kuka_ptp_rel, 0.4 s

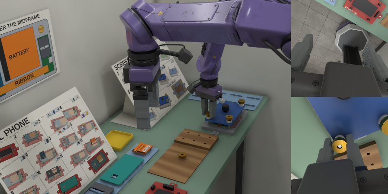R joints 128 -9 -21 114 62 -31 74, 426 -341 68, 0 0 -100, -83 55 0, 27. L joints 152 36 33 89 -13 -101 57, 517 276 395, 0 0 -100, 0 -100 0, 94. Torso joints 796. Base. Camera 328 1031 803, 22 -88 -43, -97 -21 -7

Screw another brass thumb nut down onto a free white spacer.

R: PTP_REL {A1 -0.31, A2 -0.52, A3 -0.42, A4 -0.11, A5 1.14, A6 -0.68, A7 6.69}
R: GRIP(0.2)
L: PTP_REL {A1 -0.05, A2 -0.05, A3 0.02, A4 -0.06, A5 0.02, A6 -0.01, A7 0.00}
